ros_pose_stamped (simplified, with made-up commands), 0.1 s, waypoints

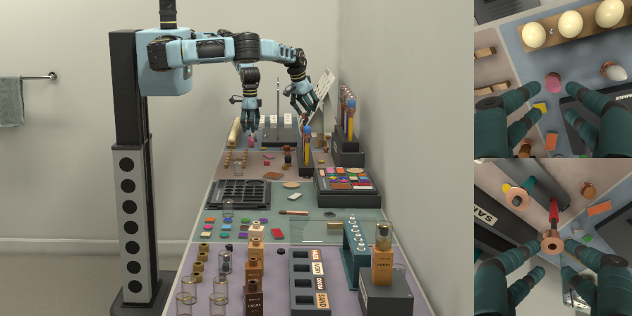R 563 84 1005, 25 24 -94, -71 70 -1, 24, tips 18 -21 131, 19 20 131, -19 17 130, -19 -18 131. L 338 223 904, 0 0 -100, 26 97 0, 27, tips 19 22 131, 19 -22 131, -19 -22 131, -19 22 131. Base. Camera 450 -2092 1424, -7 96 -27, 100 7 -2
right_pose: {position: {x: 0.5635, y: 0.0841, z: 1.0053}, orientation: {x: -0.381, y: 0.908, z: 0.061, w: 0.163}}
right_gripper: {position: 0.0243}
right_thumb: {thumb_x: 0.0182, thumb_y: -0.0207, thumb_z: 0.1309}
right_index: {index_x: 0.0186, index_y: 0.0198, index_z: 0.1314}
right_middle: {middle_x: -0.0186, middle_y: 0.0172, middle_z: 0.1303}
right_ring: {ring_x: -0.0186, ring_y: -0.0180, ring_z: 0.1305}
left_pose: {position: {x: 0.3378, y: 0.2231, z: 0.9041}, orientation: {x: 0.131, y: 0.991, z: 0.001, w: 0.002}}
left_gripper: {position: 0.0272}
left_thumb: {thumb_x: 0.0186, thumb_y: 0.0218, thumb_z: 0.1311}
left_index: {index_x: 0.0186, index_y: -0.0216, index_z: 0.1312}
left_middle: {middle_x: -0.0186, middle_y: -0.0218, middle_z: 0.1311}
left_ring: {ring_x: -0.0186, ring_y: 0.0217, ring_z: 0.1310}
base: {forward: 0.0000, left: 0.0000, turn_left: 0.000}

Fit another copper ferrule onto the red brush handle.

right_pose: {position: {x: 0.5633, y: 0.0858, z: 0.9780}, orientation: {x: -0.377, y: 0.911, z: 0.064, w: 0.155}}
right_gripper: {position: 0.0199}
right_thumb: {thumb_x: 0.0182, thumb_y: -0.0189, thumb_z: 0.1305}
right_index: {index_x: 0.0186, index_y: 0.0174, index_z: 0.1303}
right_middle: {middle_x: -0.0186, middle_y: 0.0173, middle_z: 0.1303}
right_ring: {ring_x: -0.0186, ring_y: -0.0181, ring_z: 0.1305}
left_pose: {position: {x: 0.3381, y: 0.2219, z: 0.9034}, orientation: {x: 0.131, y: 0.991, z: 0.001, w: 0.002}}
left_gripper: {position: 0.0269}
left_thumb: {thumb_x: 0.0186, thumb_y: 0.0216, thumb_z: 0.1315}
left_index: {index_x: 0.0186, index_y: -0.0218, index_z: 0.1314}
left_middle: {middle_x: -0.0186, middle_y: -0.0222, middle_z: 0.1312}
left_ring: {ring_x: -0.0186, ring_y: 0.0221, ring_z: 0.1310}
base: {forward: -0.0001, left: 0.0004, turn_left: 0.001}
